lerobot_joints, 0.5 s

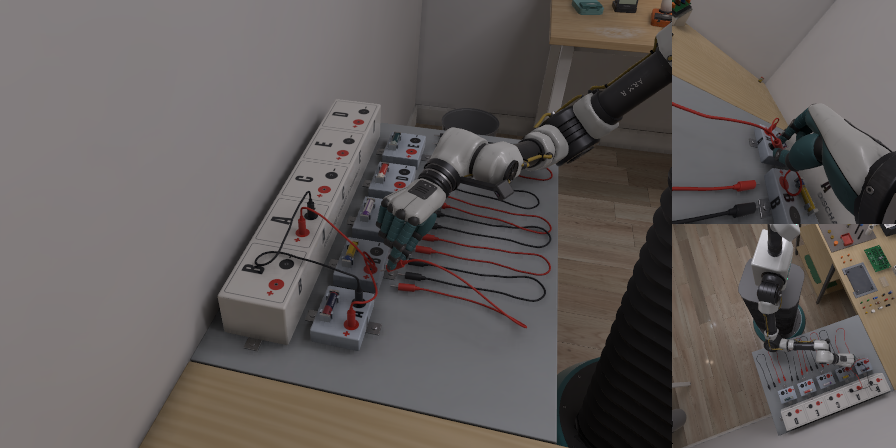R joints 8 34 108 35 -38 -3, 572 -352 903, 56 5 -83, 81 20 55, 1, tips 16 36 125, 16 58 126, 7 45 63, -10 43 56, -22 42 51. Torso joints 314. Base. Camera 1112 160 1576, -49 -60 -63, -77 64 -2
{"j1.pos": 8.0, "j2.pos": 34.4, "j3.pos": 107.5, "j4.pos": 35.4, "j5.pos": -38.0, "j6.pos": -3.2, "grip.pos": 1, "thumb_x.pos": 16.2, "thumb_y.pos": 35.6, "thumb_z.pos": 124.7, "index_x.pos": 16.4, "index_y.pos": 58.4, "index_z.pos": 126.1, "middle_x.pos": 6.5, "middle_y.pos": 45.0, "middle_z.pos": 63.1, "ring_x.pos": -10.1, "ring_y.pos": 42.9, "ring_z.pos": 56.2, "little_x.pos": -21.9, "little_y.pos": 41.9, "little_z.pos": 51.1, "t1.pos": 314.2, "forward.pos": 0.0, "left.pos": 0.0, "turn_left.pos": 0.0}

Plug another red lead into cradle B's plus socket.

{"j1.pos": 4.2, "j2.pos": 33.6, "j3.pos": 104.7, "j4.pos": 15.7, "j5.pos": -29.6, "j6.pos": 45.5, "grip.pos": 0, "thumb_x.pos": 16.2, "thumb_y.pos": 45.5, "thumb_z.pos": 121.7, "index_x.pos": 17.7, "index_y.pos": 49.1, "index_z.pos": 123.1, "middle_x.pos": 6.5, "middle_y.pos": 44.8, "middle_z.pos": 62.5, "ring_x.pos": -9.8, "ring_y.pos": 43.5, "ring_z.pos": 55.6, "little_x.pos": -21.4, "little_y.pos": 41.2, "little_z.pos": 51.2, "t1.pos": 314.2, "forward.pos": -0.1, "left.pos": 0.0, "turn_left.pos": 0.0}
